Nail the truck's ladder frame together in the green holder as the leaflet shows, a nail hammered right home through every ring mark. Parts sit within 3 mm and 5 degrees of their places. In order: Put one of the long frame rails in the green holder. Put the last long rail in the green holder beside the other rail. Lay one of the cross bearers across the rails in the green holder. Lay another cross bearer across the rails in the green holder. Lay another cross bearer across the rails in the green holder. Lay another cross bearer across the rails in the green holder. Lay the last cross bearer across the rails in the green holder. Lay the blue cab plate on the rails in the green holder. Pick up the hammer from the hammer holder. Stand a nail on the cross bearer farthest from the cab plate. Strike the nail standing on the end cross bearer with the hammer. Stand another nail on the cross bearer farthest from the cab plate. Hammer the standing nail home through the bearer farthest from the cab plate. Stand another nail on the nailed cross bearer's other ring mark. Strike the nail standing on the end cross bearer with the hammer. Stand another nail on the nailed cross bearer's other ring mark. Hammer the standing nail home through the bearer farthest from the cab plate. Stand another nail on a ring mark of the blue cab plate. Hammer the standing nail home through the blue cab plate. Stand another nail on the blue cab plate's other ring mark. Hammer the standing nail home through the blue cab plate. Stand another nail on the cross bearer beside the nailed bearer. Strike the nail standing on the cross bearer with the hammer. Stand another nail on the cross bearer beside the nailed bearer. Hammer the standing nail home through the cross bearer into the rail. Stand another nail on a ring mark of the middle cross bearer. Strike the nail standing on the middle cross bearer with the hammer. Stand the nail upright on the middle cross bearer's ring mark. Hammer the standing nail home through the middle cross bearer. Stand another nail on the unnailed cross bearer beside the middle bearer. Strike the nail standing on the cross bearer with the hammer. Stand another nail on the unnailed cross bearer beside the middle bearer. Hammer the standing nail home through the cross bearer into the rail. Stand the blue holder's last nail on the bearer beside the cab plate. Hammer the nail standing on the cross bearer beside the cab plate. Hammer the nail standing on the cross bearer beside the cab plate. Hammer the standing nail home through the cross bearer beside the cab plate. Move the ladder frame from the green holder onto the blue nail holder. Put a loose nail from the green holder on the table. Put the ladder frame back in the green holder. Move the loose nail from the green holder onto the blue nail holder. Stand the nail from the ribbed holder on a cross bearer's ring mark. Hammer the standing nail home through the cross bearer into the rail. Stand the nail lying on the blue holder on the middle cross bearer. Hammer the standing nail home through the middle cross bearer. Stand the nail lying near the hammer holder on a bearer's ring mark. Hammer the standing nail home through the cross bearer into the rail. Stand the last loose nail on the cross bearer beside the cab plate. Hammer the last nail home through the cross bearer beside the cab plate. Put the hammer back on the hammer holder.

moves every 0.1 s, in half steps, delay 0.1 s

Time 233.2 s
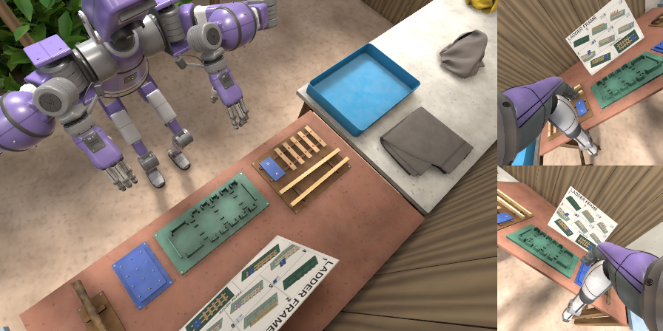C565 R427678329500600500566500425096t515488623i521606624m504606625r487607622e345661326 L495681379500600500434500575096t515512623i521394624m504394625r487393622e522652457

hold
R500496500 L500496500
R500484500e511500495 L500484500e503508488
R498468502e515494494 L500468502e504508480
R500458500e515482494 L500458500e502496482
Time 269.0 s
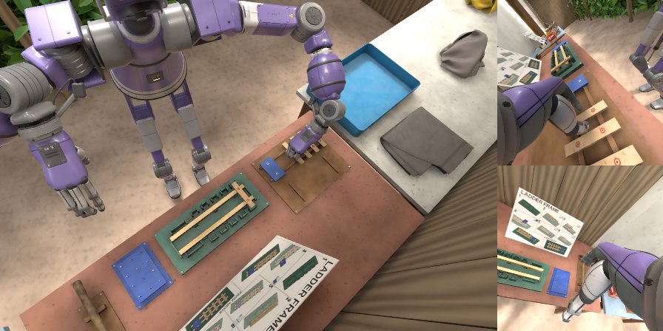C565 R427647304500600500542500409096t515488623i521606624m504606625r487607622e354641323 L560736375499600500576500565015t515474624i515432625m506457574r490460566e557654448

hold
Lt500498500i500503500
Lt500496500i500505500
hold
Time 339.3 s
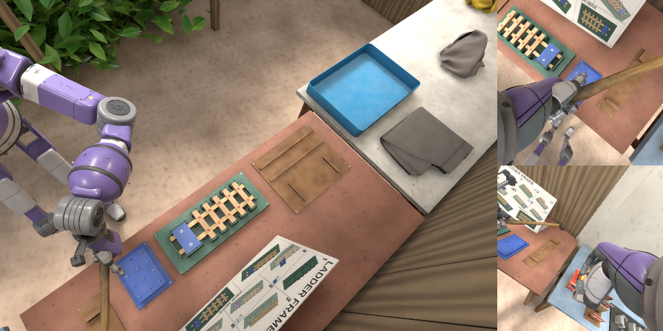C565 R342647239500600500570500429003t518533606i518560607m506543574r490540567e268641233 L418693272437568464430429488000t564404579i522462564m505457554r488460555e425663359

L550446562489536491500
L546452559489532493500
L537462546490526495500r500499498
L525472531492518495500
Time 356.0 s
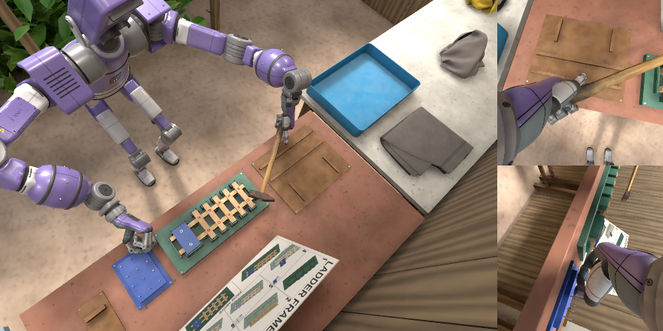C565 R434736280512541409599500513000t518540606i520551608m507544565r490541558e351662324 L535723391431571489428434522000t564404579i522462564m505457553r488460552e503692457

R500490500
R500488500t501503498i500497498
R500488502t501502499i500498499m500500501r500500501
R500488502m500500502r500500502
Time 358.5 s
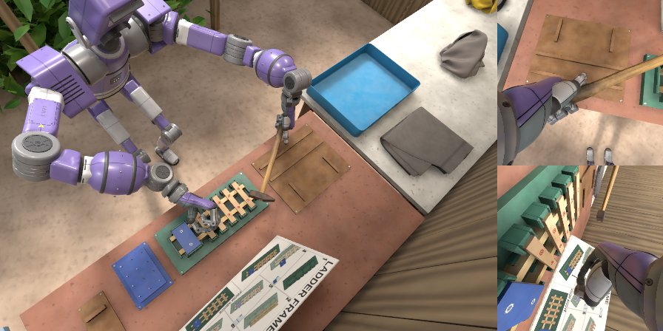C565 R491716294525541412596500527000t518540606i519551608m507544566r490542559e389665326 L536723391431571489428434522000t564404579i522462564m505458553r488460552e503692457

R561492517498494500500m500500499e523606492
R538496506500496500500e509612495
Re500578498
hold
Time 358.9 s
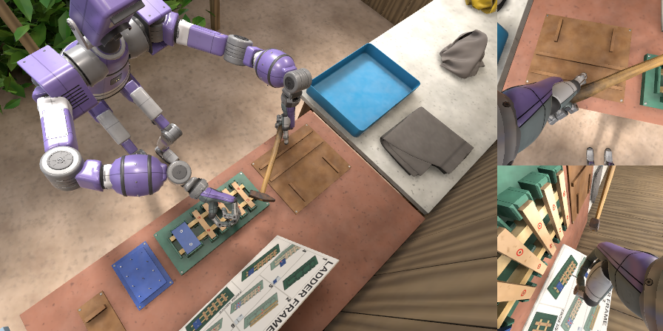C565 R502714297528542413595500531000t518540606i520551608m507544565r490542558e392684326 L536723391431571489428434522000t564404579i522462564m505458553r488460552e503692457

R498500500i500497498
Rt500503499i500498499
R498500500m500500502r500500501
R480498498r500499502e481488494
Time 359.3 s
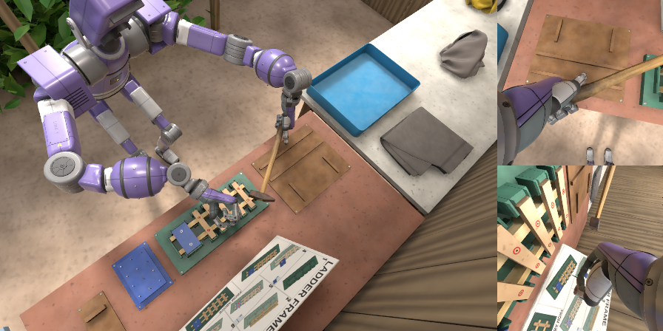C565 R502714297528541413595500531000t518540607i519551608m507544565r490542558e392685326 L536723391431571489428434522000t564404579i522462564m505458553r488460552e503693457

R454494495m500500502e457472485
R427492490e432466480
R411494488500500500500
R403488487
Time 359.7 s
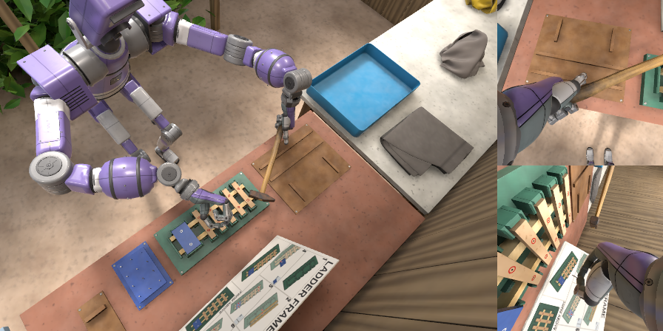C565 R491713295528540413595500531000t518540607i519551608m507544567r490541560e378680322 L536723391431571489428434522000t564404579i522462564m505458553r488460552e503692457

R399492487t500503498i500497498m500500501
R399490487t501504498
R401492489i501496498m500500499
R401490487t501505497i501496497r500501499
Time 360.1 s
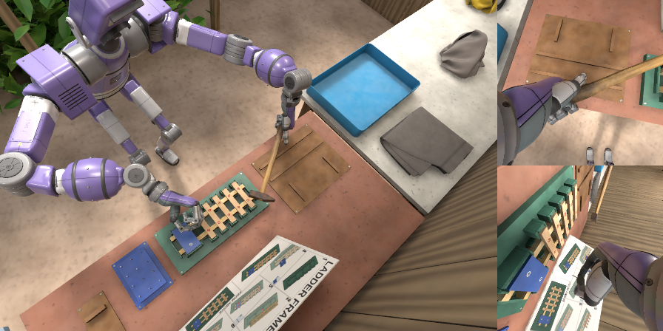C565 R469711293529540413595500531000t518540607i519551608m507544568r490541560e356678321 L535723391431571489428434522000t564404579i522462564m505458553r488460552e503692457

R399490487m500501498r500501498
R399490487500500500500
R397490487m500500498
R403490487
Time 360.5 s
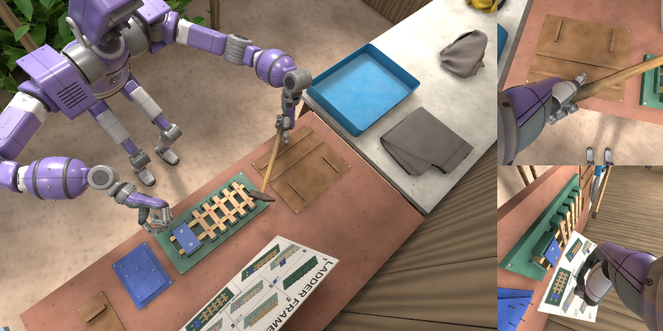C565 R448709290529540413595499531000t518540607i519551608m507545566r490542558e334679326 L535723391431571489428434522000t564404579i522462564m505458553r488460552e503692457

R411490488
R426494492
R446496494t501504498i501496498
R472498495t501503498m500500501
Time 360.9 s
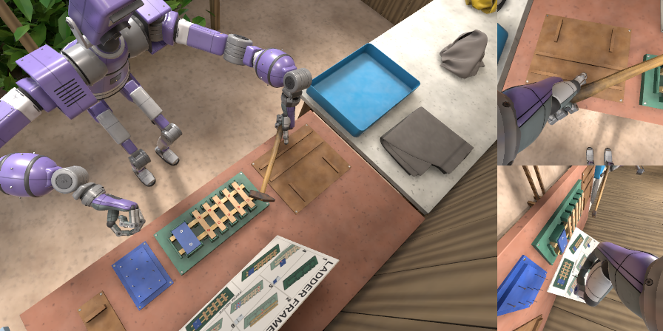C565 R430707288529540413595499531000t518540607i519551608m507544564r490542558e320682334 L535723391431571489428434522000t564404579i522462564m505458553r488460552e503692457

R490498497i500497498m500500502r500500501
Rt500503498
Rm500500502r500499502
hold
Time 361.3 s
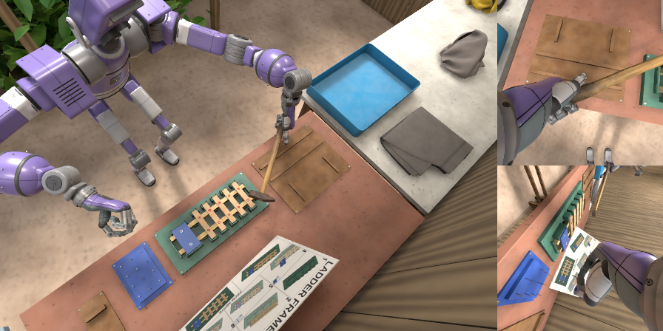C565 R428707287529540413595500531000t518540606i519551608m507544566r490542559e319682335 L536723391431571489428434522000t564404579i522462564m505458553r488460552e503692457

hold
R498500500
R494500497
R492498495500502500500
R489498493500504500500
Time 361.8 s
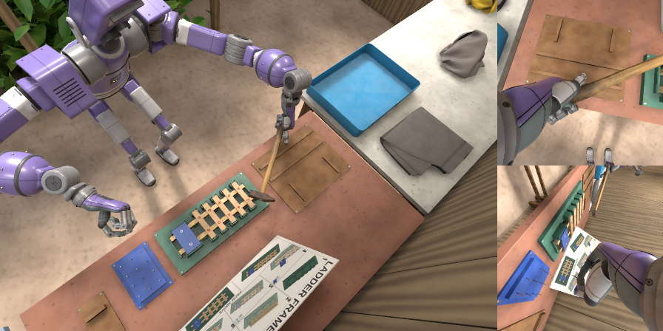C565 R427707287529540413595500531000t518540606i519551608m507544567r490541560e318682335 L536723391431571489428434522000t564404579i522462564m505458553r488460552e503692457

R487498491500506500500
R485498490
R485498488500506500500
R483498488500506500500
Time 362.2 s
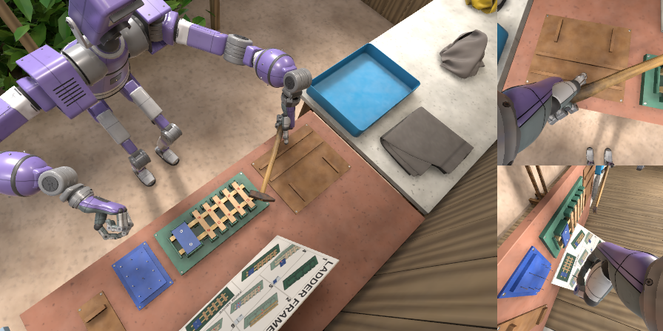C565 R424707285526540412596500528000t518540606i519551608m507544567r490541560e317682336 L536723391431571489428434522000t564404579i522462564m505458553r488460552e503692457

R481500488500506500500e493510507
R479500488500508500500e491516507 Le500508504
R481502488500508500500e493516507
R485500488498506500500e496516504 Le498504504
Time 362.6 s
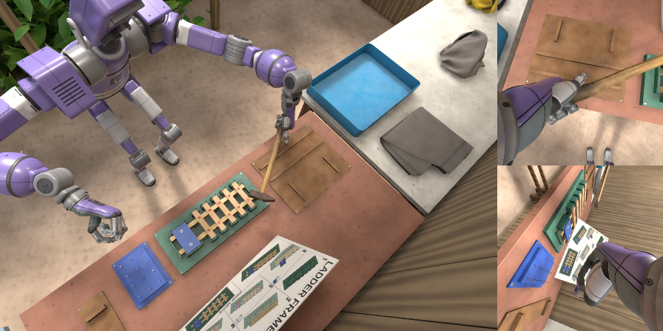C565 R420706282521540411597500523000t518540606i519551608m507544567r490541560e315685338 L536723391431571489428434522000t564404579i522462564m505458553r488460552e503693457

R487508491500506502500e497520506
R493502493500506500500e500518502
R494508495e500518502
R498508498500502500500e504520500
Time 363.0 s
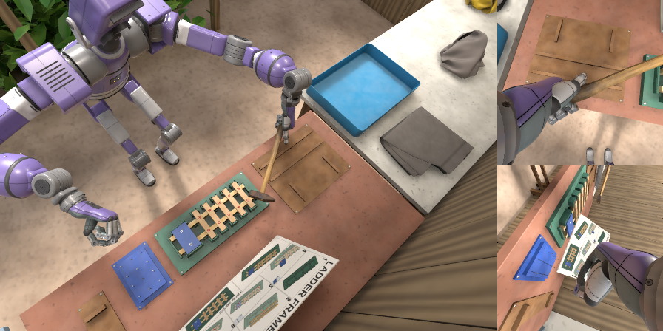C565 R418708280517540410598500518000t518540606i519551608m507544567r490541560e315689338 L535723391431571489428434522000t564404579i522462564m505458553r488460552e503693456

R504506500500502500500e504520498
R510506503e511522495
R516506504e513524493
R519504506500498500500e517524492
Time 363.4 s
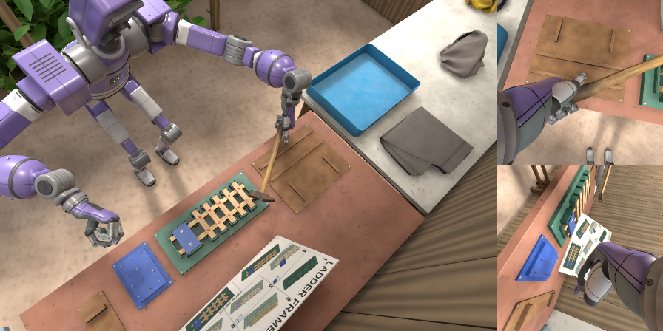C565 R419709280516540410598500518000t518540606i519551608m507544567r490541560e317694337 L535723391431571489428434522000t564404579i522462564m505458553r488460552e503693456

R521504508500496500500e517520492
R525502511500496500500e519520490
R531500511500494500500
R535498514500492498500
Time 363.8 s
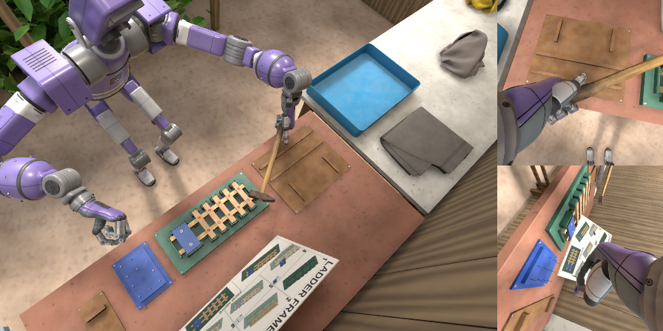C565 R424710282518540410598500520000t518540606i519551608m507544567r490541560e321698335 L535723391431571489428434522000t564404579i522462564m505458553r488460552e503693456

R532496516500494500500e521510488
R532496516500494500500e524502486
R532494516500492500500e524498486
R529494515500492500500e521498488
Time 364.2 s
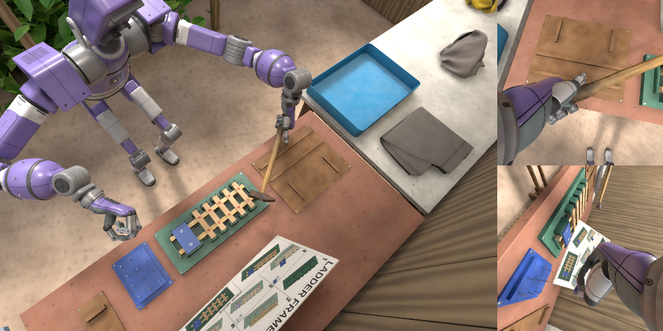C565 R432709286523540411597500525000t518540606i519551608m507544567r490541560e326700332 L535723391431571489428434522000t564404579i522462564m505458553r488460552e503693456

R527492513500494500500e515498490
R523494513500494498500e517500492
R521494510500494498500e511498493
R517494510e511496493
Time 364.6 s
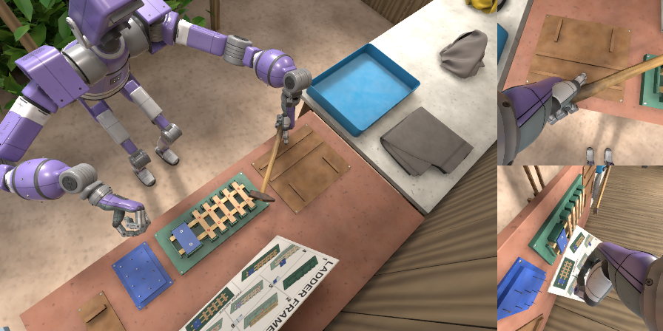C565 R437708288527540412596500529000t518540606i519551608m507544567r490541560e330700330 L536723391431571489428434522000t564404579i522462564m505458553r488460552e503693456

R513494507500496500500e513494493
R509496507e506498497
Re504498498
hold
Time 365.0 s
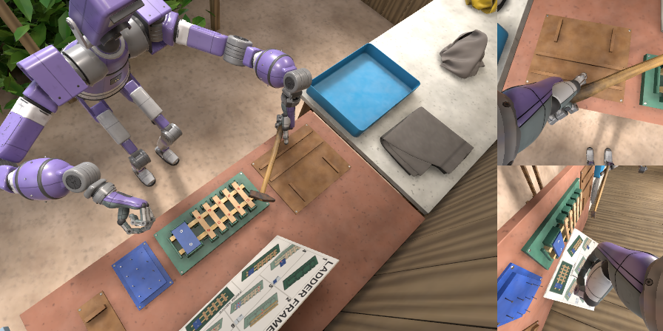C565 R440707290529540413595500531000t518540606i519551608m507544567r490541560e331699330 L536723391431571489428434522000t564404579i522462564m505458553r488460552e503693456

hold
hold
R526502503
R552506506
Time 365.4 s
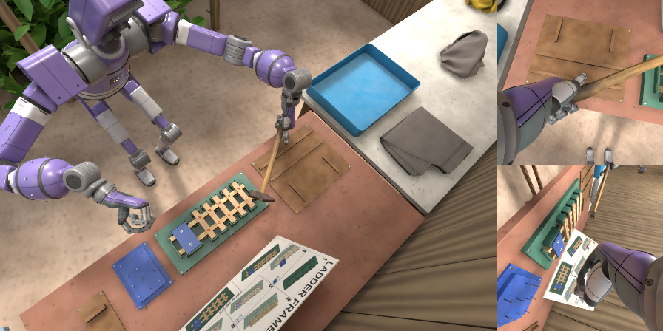C565 R442707290529540413595500531000t518540606i519551608m507544567r490541560e334701329 L535723391431571489428434522000t564404579i522462564m505458553r488460552e503693456

R576508508
R591510510
R597510513500500500500
R597510513
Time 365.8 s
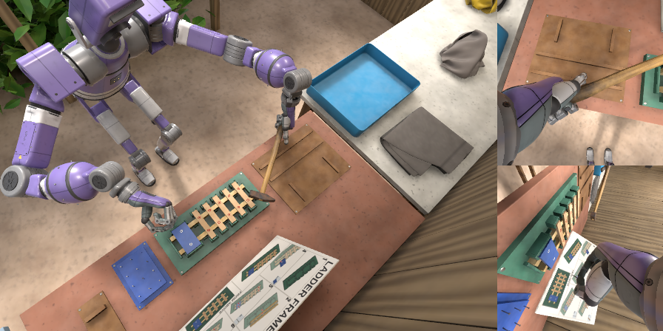C565 R461709292529541413595500531000t518540606i519551608m507544567r490541560e355711327 L536723391431571489428434522000t564404579i522462564m505458553r488460552e503693456

R599510513500500500500m500500501
R597510513
R599510513t501504498i501496498m500500499r500501499
R597510511
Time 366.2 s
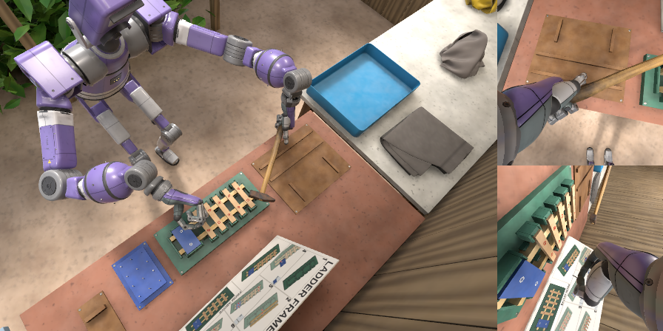C565 R482712295528541413595500531000t518540606i519551608m507544567r490541560e377715329 L536723391431571489428434522000t564404579i522462564m505458553r488460552e503693456

R591510510m500500498r500501498
R584510509
R564508507m500500498
R548506505
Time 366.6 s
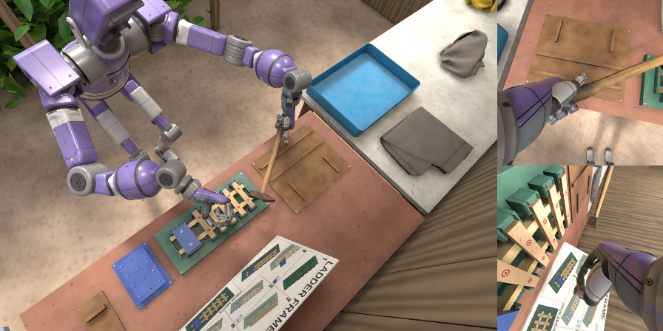C565 R500714297528541413595500531000t518540607i520551608m507544565r490542558e394715334 L536723391431571489428434522000t564404579i522462564m505458553r488460552e503693456

R524502503
R506502501t500503498i500497498m500500501
Rm500500502r500499501
Rr500499502
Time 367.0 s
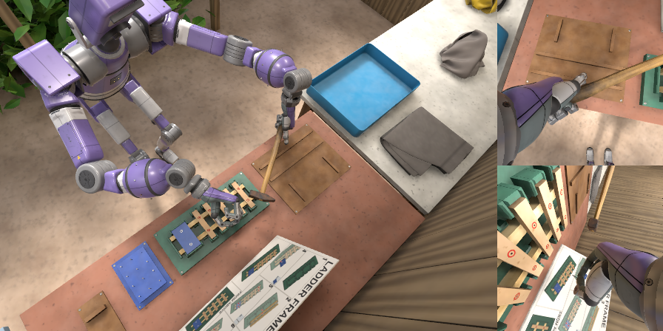C565 R503714298528541413595500531000t518540607i519551608m507544565r490542558e397714336 L535723391431571489428434522000t564404579i522462564m505458553r488460552e503693456

Rm500500502
hold
R503502510498496498500
R507506529492490495500
R513512550487484493500
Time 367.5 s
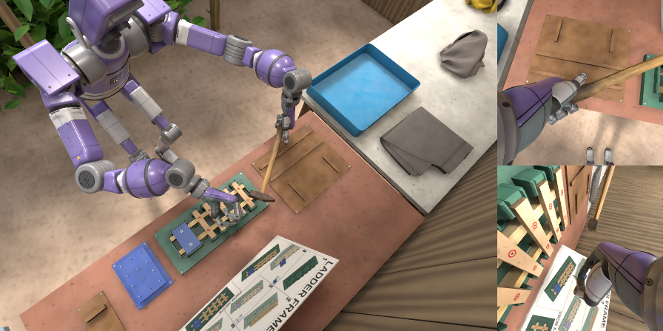C565 R504714299531539413594499533000t518540606i519551608m507544567r490541560e396716336 L536723391431571489428434522000t564404579i522462564m505458553r488460552e503693456

R517514566483478488500
R520516573483474486500
R520518575481474486500
R523520569483478488500
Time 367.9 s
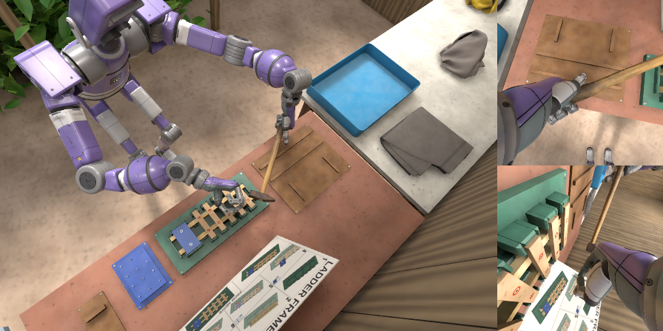C565 R508717313548526416587496549000t518540606i519551608m507544567r490541560e393723339 L535723391431571489428434522000t564404579i522462564m505458553r488460552e503693456

R526524555487482491500
R530528536491488493500
R532534518
R527532507498498500500
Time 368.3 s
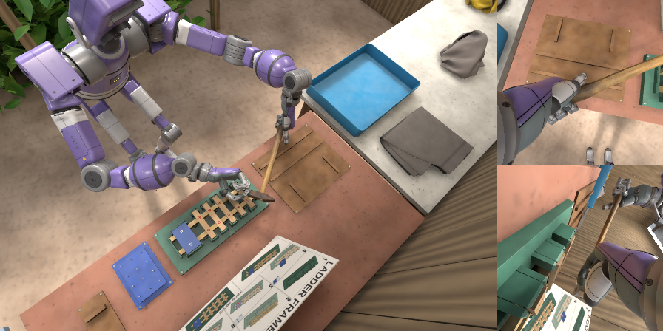C565 R515722324559515420581496559000t518540606i519551608m507544567r490541560e395728344 L535723391431571489428434522000t564404579i522462564m505458553r488460552e503693456

R514526502500498500500
R504522500
R500520500
R500518500 L498506500496500504500
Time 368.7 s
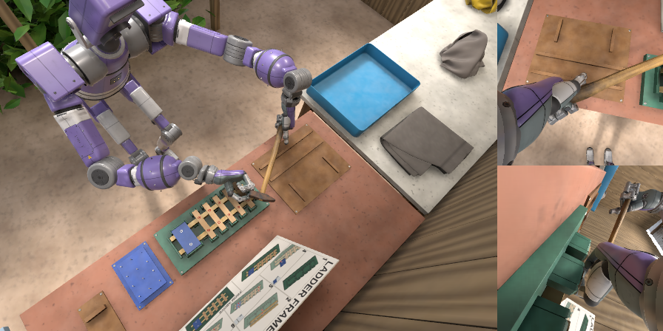C565 R518727325560515421580495560000t518540606i519551608m507544567r490541560e397730346 L535723391431571489428434522000t564404579i522462564m505458553r488460552e503693456

L496520498495500506500
L490528499
Rt501504498 L486524502
L487518505r499499498e504512519
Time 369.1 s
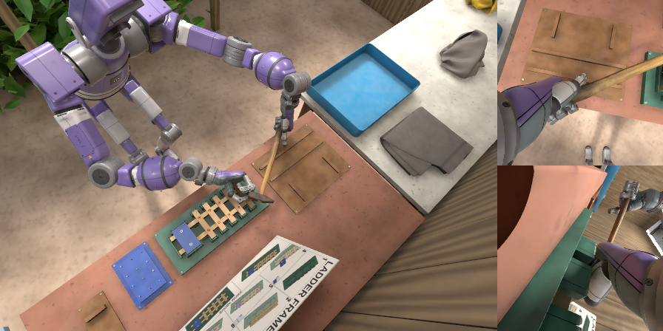C565 R518729325560515421580496560000t518540606i519551608m507544567r490541560e396730347 L534727391429570489430432522000t564404579i522462564m505458553r488460552e503697458

Rt501505498i501496498m500500499r500500499 L494514501498500500500e503506510
R500502498 L498510500500500500500e502504502
Rt501504498r500501499 L500506500500500498500e502502498
Rt501505497m500501499r500501499 L500500500500500496500r500499498e502500500
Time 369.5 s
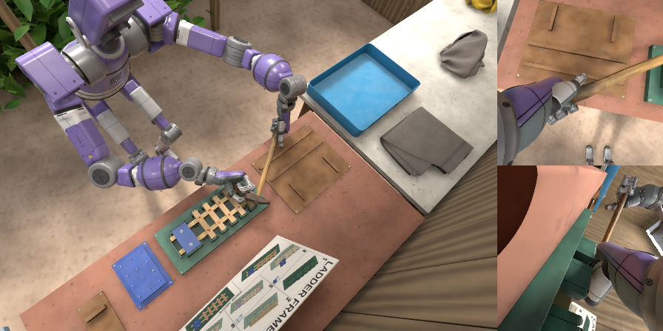C565 R518729325559515421580496560000t517540607i520551608m507544566r490541559e397730347 L532730392430570490430432521000t564404579i522462564m505458553r487460552e503697459

Le500498500
Rm500500499r500500499
hold
hold
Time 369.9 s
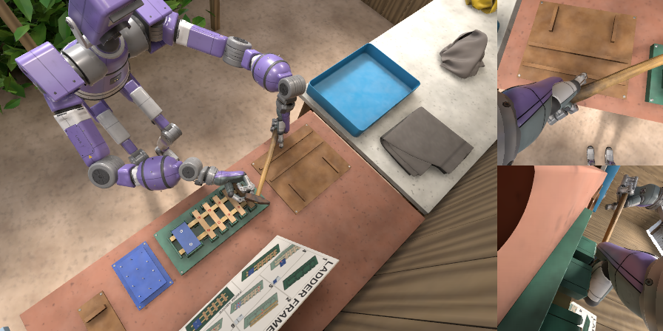C565 R518729325559515421580496560000t517540607i520551608m507545565r490542558e397730347 L532730392430571490429433520000t564404579i522462563m505458553r488460552e503697459

Rt500502499i500498499
Rt499500500i500499500
Rt500499500i500501500
Rt500498500i500502500
Rt501497500i500503500
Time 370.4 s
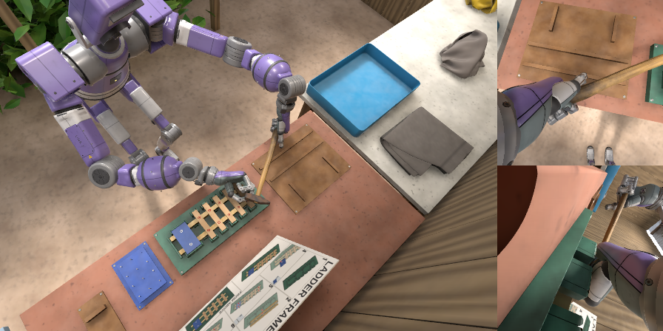C565 R518729325559515421580496559000t517540607i519551608m507544565r490542557e396730347 L532730392430571490429433520000t564404579i522462563m505458553r488460552e503697459

R500498500t501496500i500503500
Rt500492500i499510500m500500504r500499503
Rt500493501m499500506r500499505
Rt500496500m499500506r500499506
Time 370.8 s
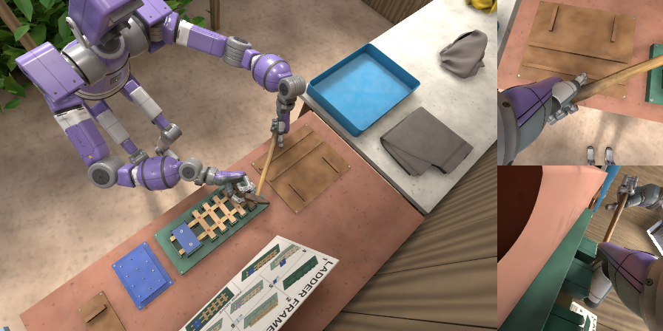C565 R518729324559515421580496559003t518534607i519559608m507544567r490541559e396730347 L532730392430571490429433520000t564404579i522462563m505458553r488460552e503697459

Rm500500505r500499505
R493496509
R481494524i499500499m500500502r500500502
R477476530r500500501
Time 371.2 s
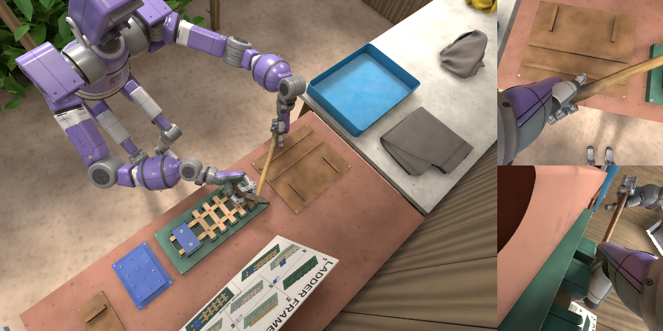C565 R517728326559515421580496560007t518531607i518563608m507544573r490540565e395731347 L532730392430571490429433520000t564404579i522462563m505458553r488460552e503697459

R486444521r500500501
R493436491m500500501
R493452451 L502500500
R493478435
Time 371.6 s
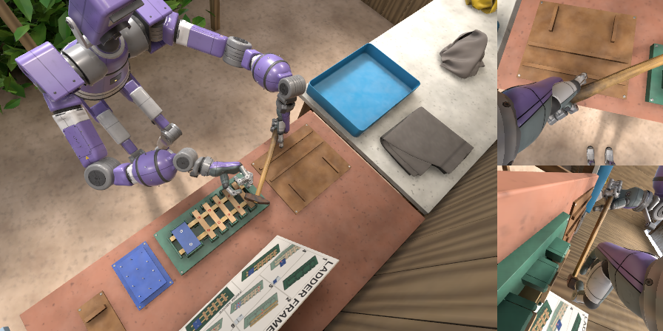C565 R514718327559515421580496559007t518531607i518563607m506544574r490540566e394726342 L532730392430571490429433520000t564404579i522462563m505458553r488460552e503697459

R494496443
R498508468
R499506488
hold
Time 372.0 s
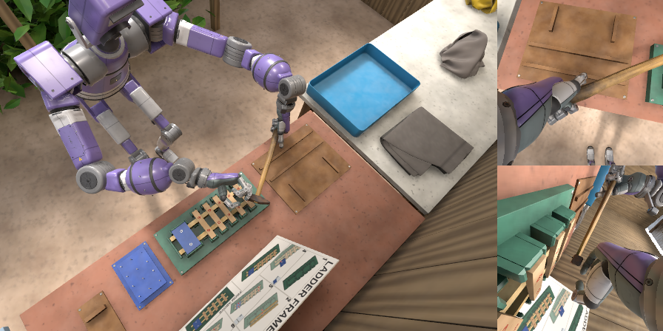C565 R513717317559515421580496560007t518531607i518563607m506544574r490540566e392723339 L532730392430571490429433521000t564404579i522462563m505458553r488460552e503697459

hold
R500506500
R500510500500502500500
R500510500
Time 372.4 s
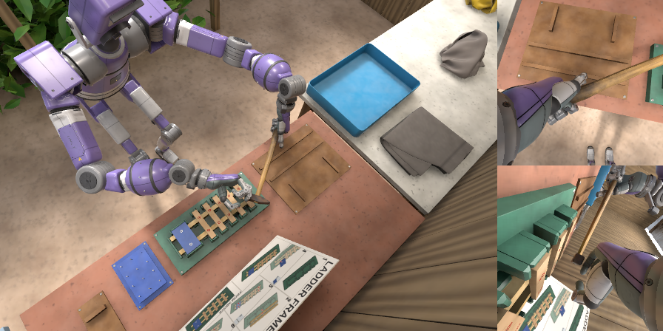C565 R513718317559515421580496559007t518531607i518563607m506544574r490540566e392724339 L532730392430571490429433521000t564404579i522462563m505458553r488460552e503697459

R500508500
R500508498
R500510498
R500512498 L500500500
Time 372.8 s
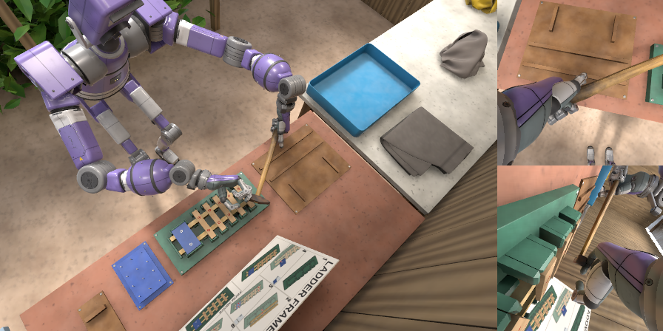C565 R513719316559515421581495559007t518531607i518563608m506544574r490540566e392724340 L532730392431571490429433520000t564404579i522462563m505458553r488460552e503697459

R500514498
hold
hold
Ri500498501
